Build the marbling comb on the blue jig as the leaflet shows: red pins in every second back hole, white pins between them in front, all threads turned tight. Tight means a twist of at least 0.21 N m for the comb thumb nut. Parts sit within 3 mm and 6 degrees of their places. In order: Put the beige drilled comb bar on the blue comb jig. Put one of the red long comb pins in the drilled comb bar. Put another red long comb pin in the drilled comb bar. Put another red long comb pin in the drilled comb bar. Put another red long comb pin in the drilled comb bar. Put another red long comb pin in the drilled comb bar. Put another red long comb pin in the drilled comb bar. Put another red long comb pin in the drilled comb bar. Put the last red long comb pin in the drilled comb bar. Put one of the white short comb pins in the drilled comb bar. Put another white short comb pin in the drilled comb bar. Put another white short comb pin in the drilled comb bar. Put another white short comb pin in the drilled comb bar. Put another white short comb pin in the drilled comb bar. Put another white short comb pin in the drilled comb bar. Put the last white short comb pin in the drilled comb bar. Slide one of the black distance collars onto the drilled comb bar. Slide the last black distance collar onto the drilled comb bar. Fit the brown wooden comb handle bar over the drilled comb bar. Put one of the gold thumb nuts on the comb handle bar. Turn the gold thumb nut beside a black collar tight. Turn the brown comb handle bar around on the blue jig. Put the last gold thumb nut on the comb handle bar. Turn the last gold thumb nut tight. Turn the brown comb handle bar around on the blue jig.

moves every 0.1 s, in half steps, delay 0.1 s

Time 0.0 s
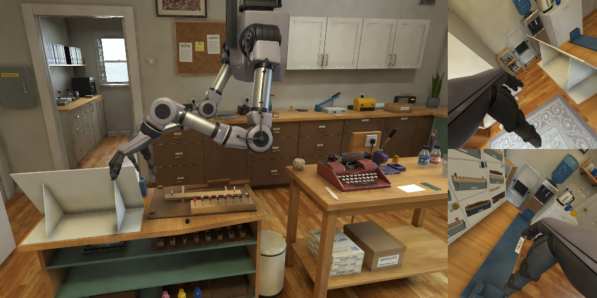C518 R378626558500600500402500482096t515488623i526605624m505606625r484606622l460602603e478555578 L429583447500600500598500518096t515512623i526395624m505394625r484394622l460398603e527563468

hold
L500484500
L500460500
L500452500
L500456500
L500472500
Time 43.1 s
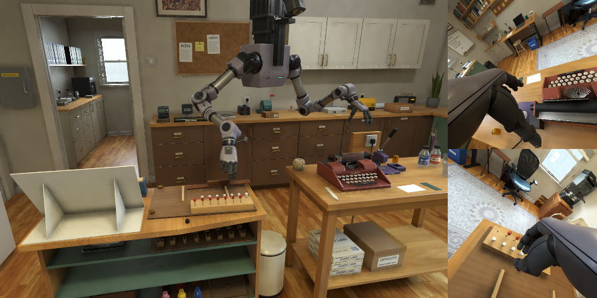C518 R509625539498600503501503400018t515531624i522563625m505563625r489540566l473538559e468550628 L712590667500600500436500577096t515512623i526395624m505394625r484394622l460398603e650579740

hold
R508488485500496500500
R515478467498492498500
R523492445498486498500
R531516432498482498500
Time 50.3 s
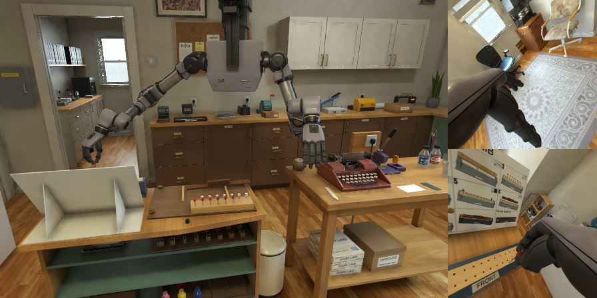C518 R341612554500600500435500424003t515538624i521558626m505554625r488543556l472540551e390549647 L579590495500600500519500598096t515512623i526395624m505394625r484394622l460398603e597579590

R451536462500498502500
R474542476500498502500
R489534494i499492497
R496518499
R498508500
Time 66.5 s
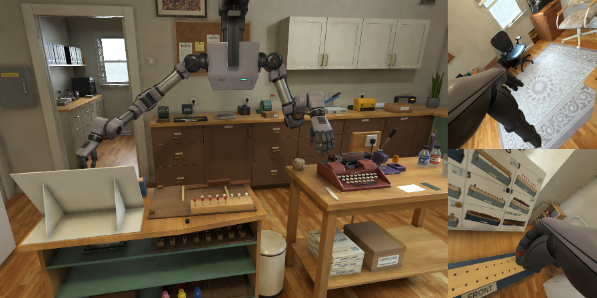C518 R339621548500600500450500413003t514537624i521557625m505554625r488543555l472540551e389552639 L601590534500600500499500600096t515512623i526395624m505394625r484394622l460398603e600579630

hold
hold
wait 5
R502500500
hold
hold
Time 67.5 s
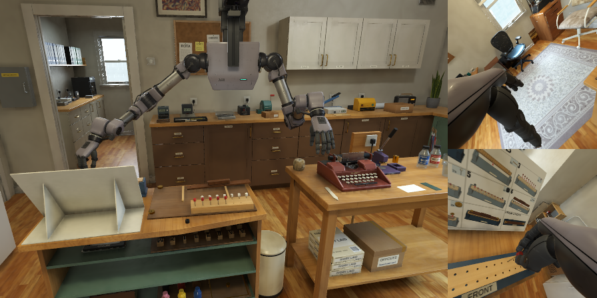C518 R340621548500600500450500413003t514537624i521557626m505554625r488543555l472540551e389553639 L601590534500600500499500600096t515512623i526395624m505394625r484394622l460398603e600579630

hold
R500502500
R500506500
hold
R500502500
R500502500
R500504500
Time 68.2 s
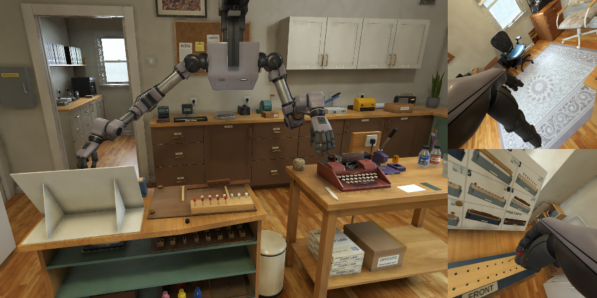C518 R340622548500600500450500413003t514537624i521557626m505554625r488543555l472540551e390553639 L601590534500600500499500600096t515512623i526395624m505394625r484394622l460398603e600579630

R502506500
R500506500
hold
hold
hold
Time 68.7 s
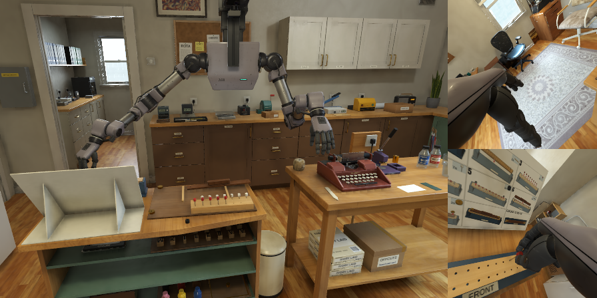C518 R340623548500600500450500413003t514537624i521557626m505554625r488543555l472540551e390554638 L601590534500600500499500600096t515512623i526395624m505394625r484394622l460398603e600579630

R500516500500500498500
R500532500
R500544498500500498500
R498546498500500498500
R498540500500500498500
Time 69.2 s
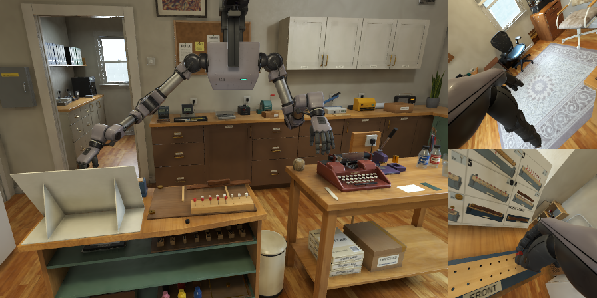C518 R339630548501600500450501413003t514537624i521557626m505554625r488543555l472540551e393557635 L601590534500600500499500600096t515512623i526395624m505394625r484394622l460398603e600579630

R500528500t502509497i499493497m500498499
R500514500t501503499i500497499m500499500
R500506500500500500500t500499500i500501500m500501500
hold
Rt500499500i500501500m500501500
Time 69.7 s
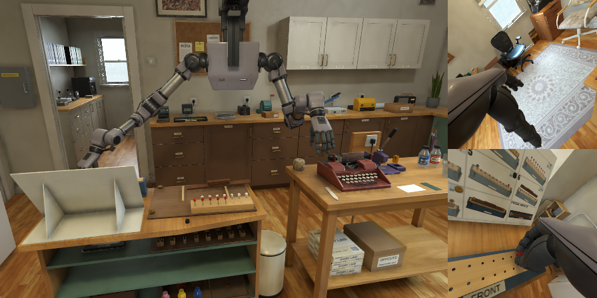C518 R339635548502600500450501413005t515536624i521558626m505554625r488543555l472540551e396559630 L601590534500600500499500600096t515512623i526395624m505394625r484394622l460398603e600579630

Ri500501500m500502500
Rt500497500i500504500m500504500
Rt500495500i501505500m500508500r500499503l500499502
Rt500494500i501505500m500508500r500499505l500499504
R500498500t500496500i500501500m500504500r500499505l500499504
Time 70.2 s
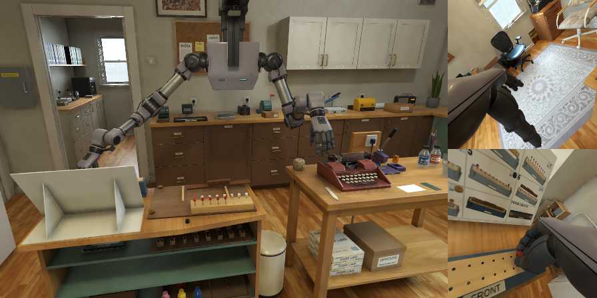C518 R339635548502600500450501413013t515533624i522562625m505560625r488543557l472540552e396559630 L601590534500600500499500600096t515512623i526395624m505394625r484394622l460398603e600579630

R502480502500502500500t500494500i500501500m500504500r500499505l500499504
R505462503500508500500t500498500m500501500r500499505l500499504
R509462507500518500500t501500500r500498504l500499503
R518474511500528500500t500502500m500499500r500499503l500499502
R523484514500534500500l500499501
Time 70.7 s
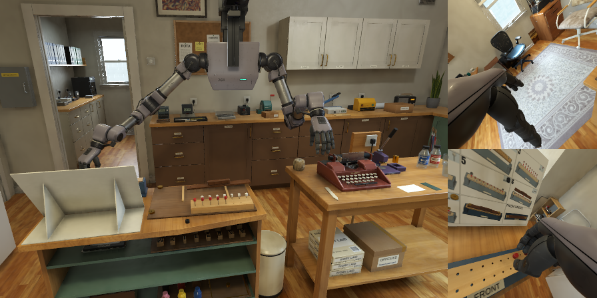C518 R341629549502600500442501418020t515529624i522564625m505564625r489540565l473538558e394558636 L601590534500600500499500600096t515512623i526395624m505394625r484394622l460398603e600578630

R525484514500536500500t500501500
R529480517500534500500l500500501
R536474522500528500500
R543470525500506500500
R544468523500482500500
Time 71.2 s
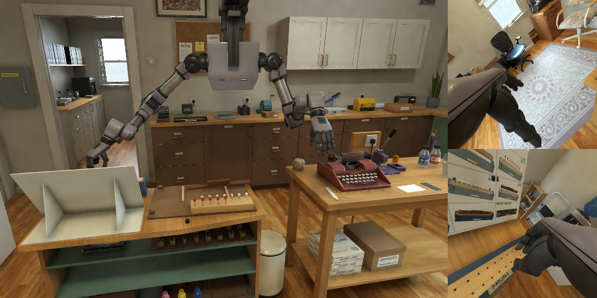C518 R349623554501600499422500438019t515530624i522564625m505564625r489540566l473538560e393558645 L602590534500600500499500600096t515512623i526395624m505394625r484394622l460398603e600579630

R540474518500468500500
R535478514500466498500
R526490512502470498500
R518498509502476498500
R511502504500486498500
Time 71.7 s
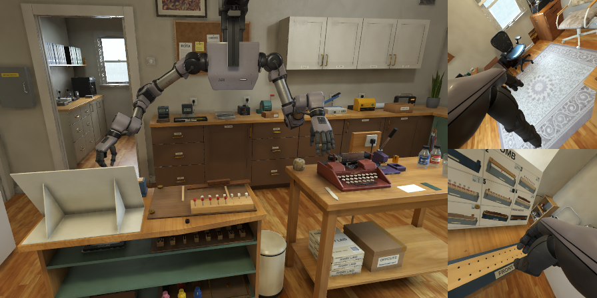C518 R358618558501600500440500420019t515530624i522564625m505564625r489540566l473538560e384545656 L601590534500600500499500600096t515512623i526395624m505394625r484394622l460398603e600578630

hold
hold
hold
B500501501
B498502506
B494505515
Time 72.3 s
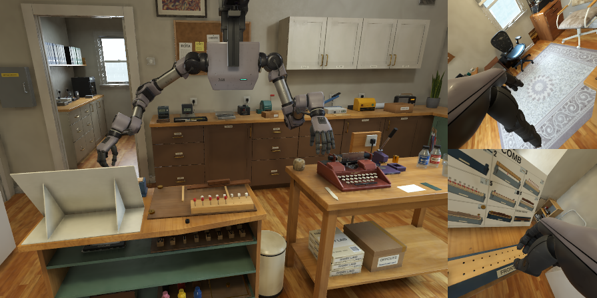C518 R359618558501600500443501418019t515530624i522564625m505564625r489540566l473538560e383543656 L602590534500600500499500600096t515512623i526395624m505394625r484394622l460398603e600579630

B490508526
B486512537
B483514547
B479517555
B476519564
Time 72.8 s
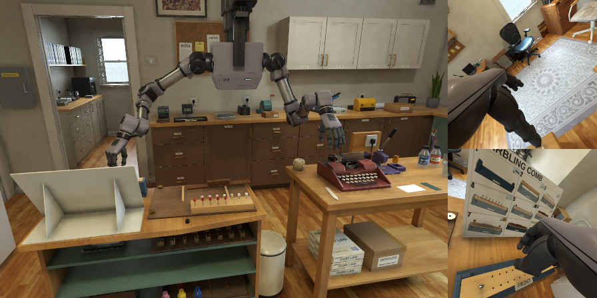C518 R378618546501600500454501411019t515530624i522564625m505564625r489540566l473538560e388543648 L622590553500600500486500599096t515512623i526395624m505394625r484394622l460398603e607579646

B473521570
B472522574
B470523579
B470523579
B469524582
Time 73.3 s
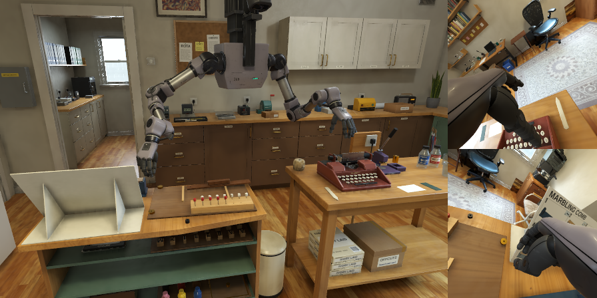C518 R428618529501600500483500401019t515530624i522564625m505564625r489540566l473538560e409543628 L659590608500600500457500590096t515512623i526395624m505394625r484394622l460398603e617578696

B470523578
B470522577
B472521572
B475520566
B478518559
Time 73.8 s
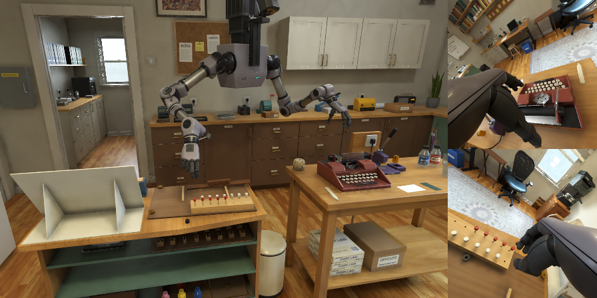C518 R472618526501600501508501400019t515530624i522564625m505564625r489540566l473538560e427543618 L675590661500600500436500577096t515512623i526395624m505394625r484394622l460398603e614578731

B482515550
B485512541
B488510532
B493506520
B497503509
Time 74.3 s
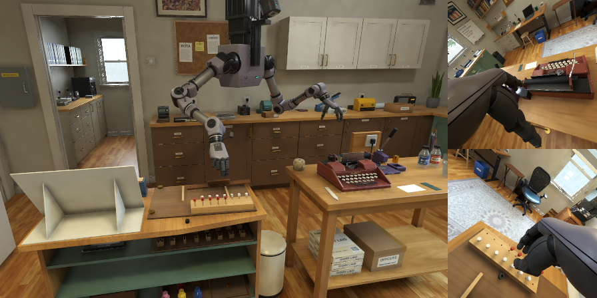C518 R500618531501600501524501403019t515530624i522564625m505564625r489540566l473538560e442543613 L679590696500600500424500565096t515512623i526395624m505394625r484394622l460398603e606578758

hold
hold
hold
hold
R501508480500504500500
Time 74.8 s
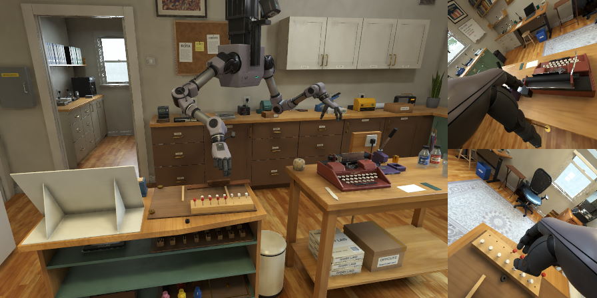C518 R501618531501600501525501403019t515530624i522564625m505564625r489540566l473538560e443543613 L679590697500600500424500565096t515512623i526395624m505394625r484394622l460398603e605579760

R499518458498506500500
R502542443498508502500
R500564441498510502500
R505568459
R503556479498504502500
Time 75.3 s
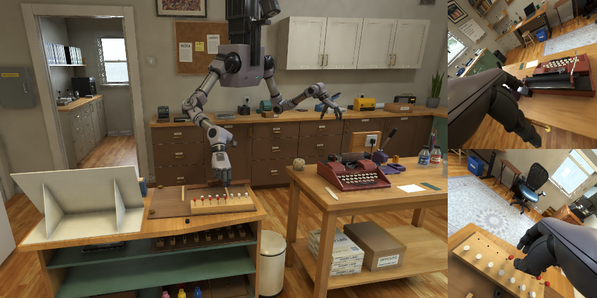C518 R501628519501600501518500402019t515530624i522564625m505564625r489540566l473538560e457557614 L679590698500600500424500565096t515512623i526395624m505394625r484394622l460398603e605579760

R499532494498502502500
R500514500
R500504500
hold
hold
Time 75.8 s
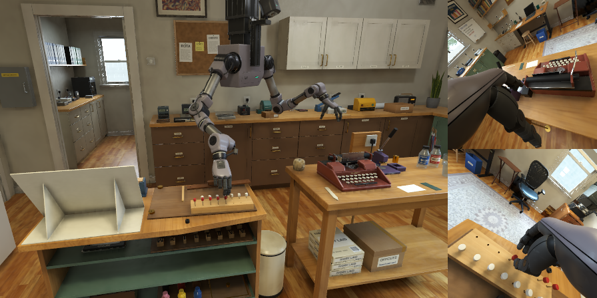C518 R501634517500600500518500402019t515530624i522564625m505564625r489540566l473538560e466563614 L679590698500600500424500565096t515512623i526395624m505394625r484394622l460398603e605579760

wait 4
R498500498
hold
hold
hold
R500514500
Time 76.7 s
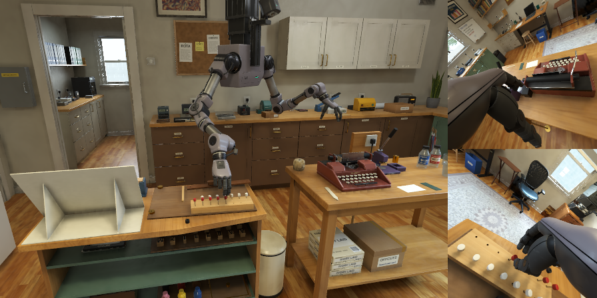C518 R501634517500600500518500402019t515530624i522564625m505564625r489540566l473538560e466563614 L679590698500600500424500565096t515512623i526395624m505394625r484394622l460398603e605579760

R500526500t500501500i500498500m500499500
R502528500t500504500i499495500m500496500
R500524500i499495500
R500514500t500504500i499494500m500496500
Rt500504500i499494500m500496500
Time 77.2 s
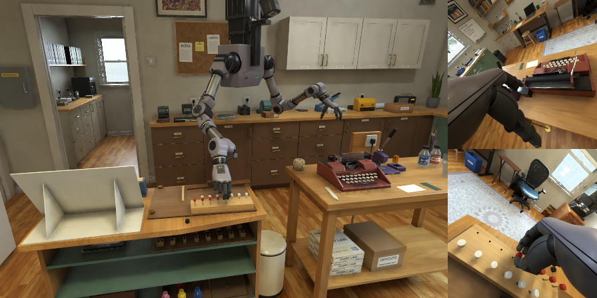C518 R501640517500600500518500402011t515533624i522559626m505560625r489540566l473538560e470566614 L679590698500600500424500565096t515512623i526395624m505394625r484394622l460398603e605579760

Ri499494499m500496500
R498500500t500499500i500498499m500495500
Rm500495500
Rt500502500i500499500m500501500
R500496500t501507498i500496499m500500499l500500499
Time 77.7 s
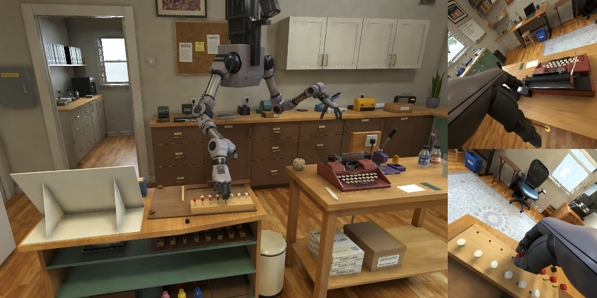C518 R501640517500600500518500402007t515533625i521556625m505555626r489540566l473538560e471566614 L679590698500600500424500565096t515512623i526395624m505394625r484394622l460398603e605579760

R500476500t501512497i500494498m500498498r500500497l500500497
R500450498t501510497m500496498
R499422496m500495498r500500497
R500408500t501510497i499493498r500500497l500500498
R500396500t502512496m500495497l500500498
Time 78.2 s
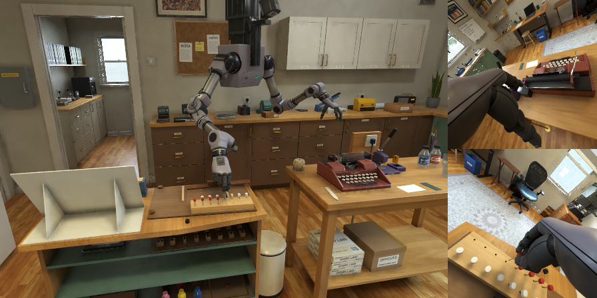C518 R501628517500600499517499402004t515536624i521555625m505555625r489540563l473538557e463561613 L679590698500600500424500565096t515512623i526395624m505394625r484394622l460398603e605578760

R500398500r500500497l500500498
R500416500i499493497r500501497l500500498
R502438500m500495498l500501498
R500466500r500501497l500501498
hold
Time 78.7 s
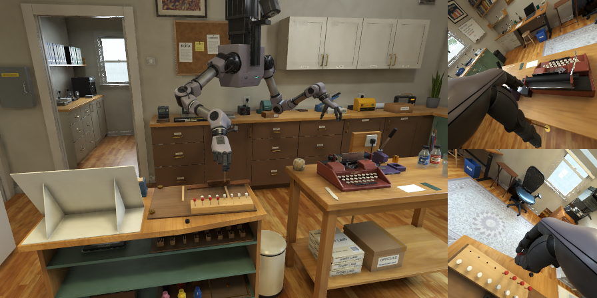C518 R501606517500600499517499402004t515536624i521555625m505555624r488541558l473538553e448542606 L679590698500600500424500565096t515512623i526395624m505394625r484394622l460398603e605578760

Rr500501498l500501498
hold
B500500499
B501498493
B503494482
B505489469
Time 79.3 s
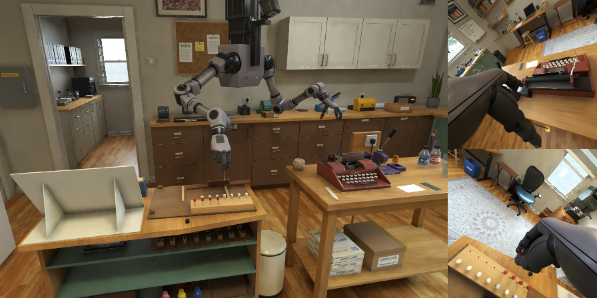C518 R498606517500600500516500401004t515536624i521555625m505555625r488542556l472539551e445539606 L679590695500600500425500566096t515512623i526395624m505394625r484394622l460398603e606579757

B506484457
B508480447
B509477437
B510475430
B510474425
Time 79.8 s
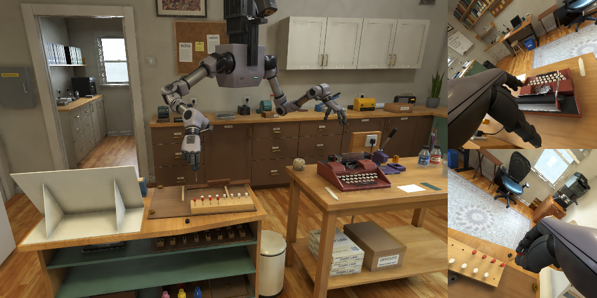C518 R465606516500600500500500400004t515536624i521555625m505555625r488542556l472539551e427539612 L671590663500600500436500577096t515512623i526395624m505394625r484394622l460398603e609579737

B510472422
R500500500 B510472422
B510473425
B510475429
B509477434
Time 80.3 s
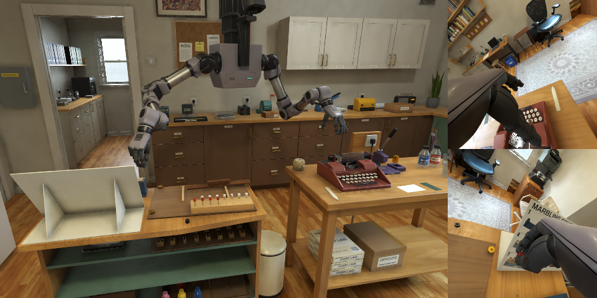C518 R406606527500600500472500404004t515536624i521555625m505555625r488542556l472539551e398539630 L646590611500600500460500592096t515512623i526395624m505394625r484394622l460398603e607579699

B508480442
B507483453
B505487464
B503492476
B502496489
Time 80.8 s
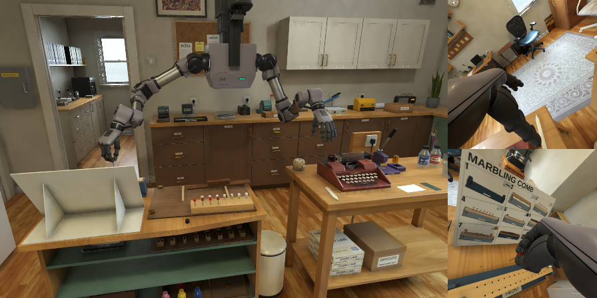C518 R368606545500600500453500411004t515536624i521555625m505555625r488542556l472539551e380539648 L619590579500600500480500598096t515512623i526395624m505394625r484394622l460398603e599579673

hold
hold
hold
hold
hold
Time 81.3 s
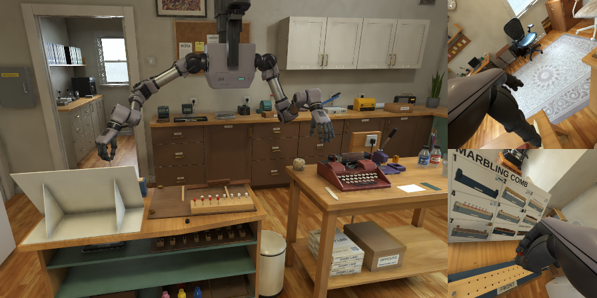C518 R365606547500600500452500412004t515536624i521555625m505555625r488542556l472539551e379539650 L617590576500600500481500598096t515512623i526395624m505394625r484394622l460398603e598579671

R483516495
R462532492
R443542498
R430544508
R442542514500502502500
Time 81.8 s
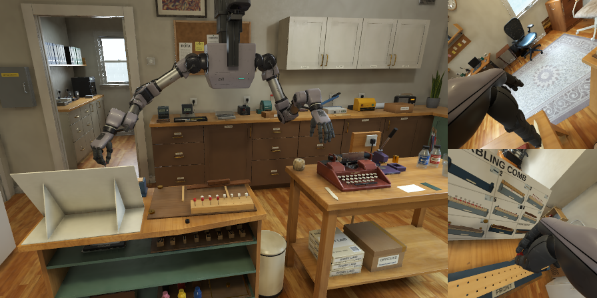C518 R358612547500600500452500412004t515536624i521555625m505555625r488542556l472539551e383545648 L617590576500600500482500598096t515512623i526395624m505394625r484394622l460398603e598579671

R462536515500504502500
R481526509
R492516503
R498510500t501511497i499492497l500501500
R500508500
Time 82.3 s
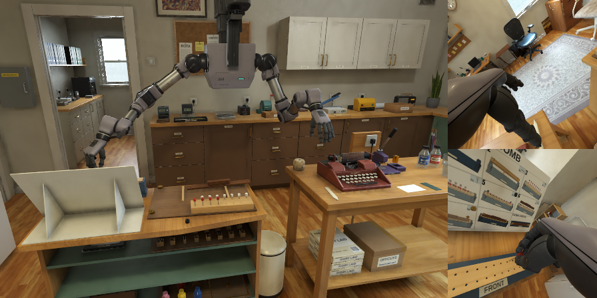C518 R348620549500600500450500413004t515536624i521555625m505555625r488542556l472539551e386550645 L617590576500600500482500598096t515512623i526395624m505394625r484394622l460398603e598579671

hold
R500502500
hold
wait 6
R502500498
hold
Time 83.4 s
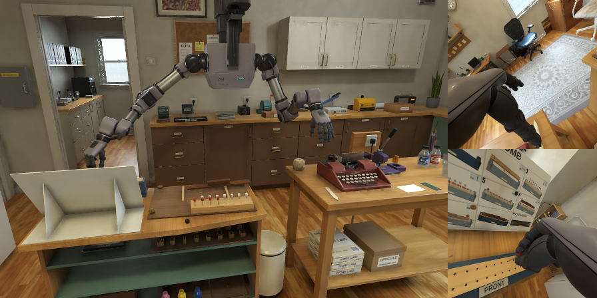C518 R348621549500600500450500413004t514536624i521555625m505555625r488542556l472540551e387551645 L617590576500600500482500598096t515512623i526395624m505394625r484394622l460398603e598579671

hold
hold
R502500502
R504500501
R504500501
R502502500
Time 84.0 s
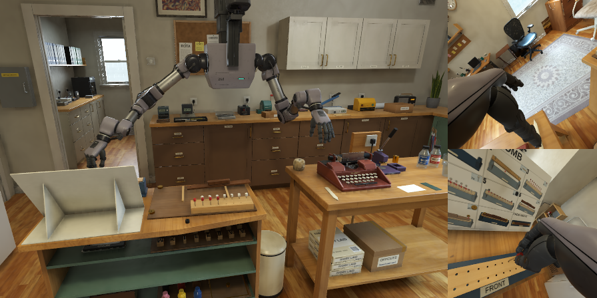C518 R349621549499600500450500413004t514536624i521555625m505555625r488542556l472540551e387551645 L617590576500600500482500598096t515512623i526395624m505394625r484394622l460398603e598579671

R500504500
R500504500
R500506500
R500506500
R500504500
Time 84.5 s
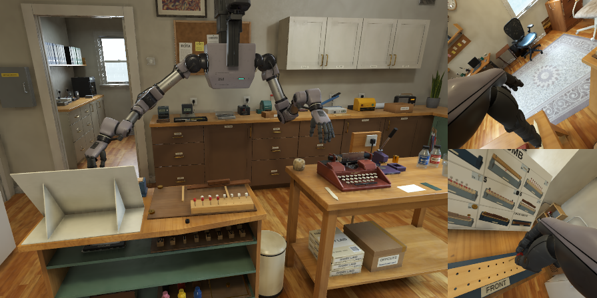C518 R349622549500600500450500413004t514536624i521555625m505555625r488542556l472540551e388552645 L617590576500600500482500598096t515512623i526395624m505394625r484394622l460398603e598579671

hold
hold
hold
R500498500
R500494500
R500492500
